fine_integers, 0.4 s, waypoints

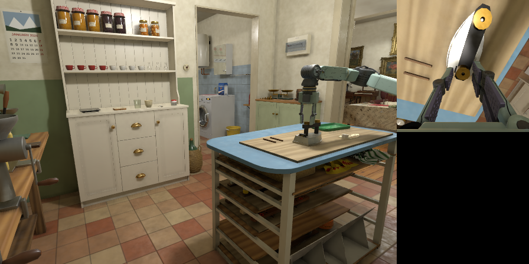R 749 74 916, 0 0 -100, -98 22 0, 38. Base. Camera 672 1367 1129, 48 -85 -22, -87 -48 -3
74890,7442,91575,19650,-24469,36,3760,0,0,0

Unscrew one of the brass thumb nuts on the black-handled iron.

74890,7442,91575,23077,-21276,46,1359,2,-5,-1
